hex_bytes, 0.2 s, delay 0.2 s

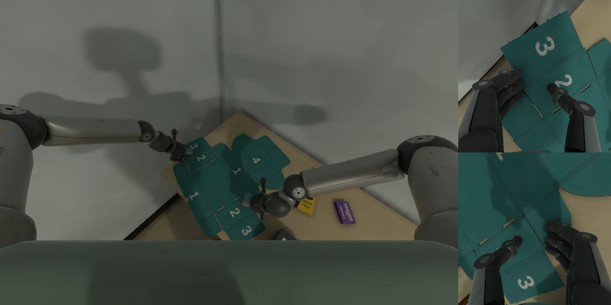R 101 744 221, -21 93 29, 98 20 6, 40, tips 0 -30 144, 23 28 146, 0 28 146, -23 26 147. L -219 743 463, 22 93 30, 98 -21 -7, 40, tips 0 30 145, 23 -28 146, 0 -28 146, -23 -27 147. Base. Head 0 57. Camera 774, 0 84 54, 100 0 0

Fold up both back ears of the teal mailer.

8F1893830800800800AFD80080080080080080080080080080081780173C7C77B4800800800AE88008008008008008008008008008007ED7F4800800800800800
